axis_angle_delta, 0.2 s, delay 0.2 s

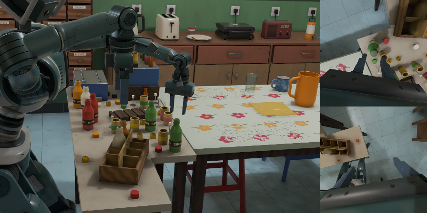R 306 -371 428, 0 0 -100, 0 -100 0, 110. L 600 110 182, -2 0 -100, -88 48 2, 40. Base. Camera 157 -1558 838, 20 91 -35, 98 -20 5

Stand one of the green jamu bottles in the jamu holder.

right position: 0.0 0.0 0.0
left position: 0.0 0.0 -0.5; rotation: 0.04 -0.99 -0.16 0.3
base: 0.0 0.0 0.0
